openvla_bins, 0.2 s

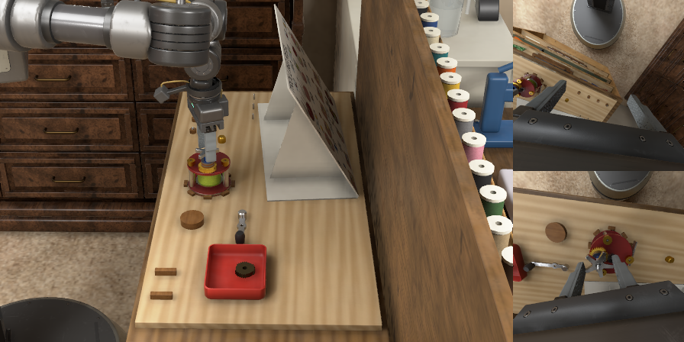R -102 -46 1759, 1 84 55, -31 -52 80, 48. L -328 -333 1897, 1 83 55, -22 -53 82, 110. Base. Camera 1912, -1 -83 -55

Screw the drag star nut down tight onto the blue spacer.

128 128 128 128 129 128 146 128 128 128 128 128 128 255 128 128 128
